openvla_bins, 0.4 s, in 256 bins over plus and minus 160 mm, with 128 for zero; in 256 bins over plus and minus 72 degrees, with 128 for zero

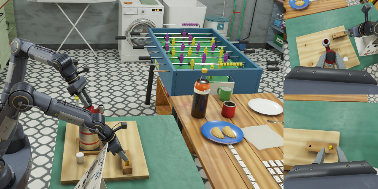R -81 276 1478, 47 70 54, 31 44 -84, 38. L -255 38 1557, 49 83 28, -24 43 -87, 31. Base. Camera 1041, 5 -89 -46

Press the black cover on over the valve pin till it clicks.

128 128 128 128 128 128 89 127 133 131 128 128 128 0 128 128 128
